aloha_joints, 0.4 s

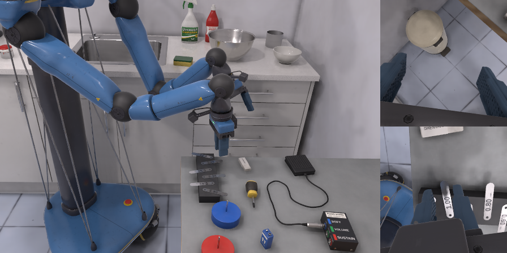R joints -22 48 68 3 -111 -26, 646 18 925, 6 7 -100, 74 -67 0, 26. L joints 1 21 114 0 -104 155, 611 227 948, 52 1 -85, -34 -92 -22, 94. Torso joints 596. Camera 1013 -788 1545, -44 73 -52, 84 54 4
[0.022, 0.374, 1.998, 0.004, -1.821, 2.711, 1.00, -0.376, 0.830, 1.193, 0.047, -1.945, -0.445, 0.28, 0.596]

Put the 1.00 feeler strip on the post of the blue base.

[0.022, 0.372, 1.997, 0.003, -1.818, 2.711, 1.00, -0.377, 0.817, 1.160, 0.046, -1.899, -0.446, 0.28, 0.596]
